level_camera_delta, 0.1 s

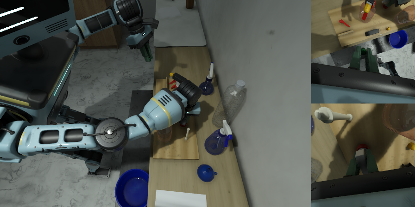R 101 671 382, -1 100 0, -100 -1 5, 17. L -54 464 591, 29 94 -19, -53 -1 -85, 13. Base. Camera 720, -4 81 58, 100 5 0

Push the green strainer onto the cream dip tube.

R500498500500500500484 L500500500500500500487 B500500500
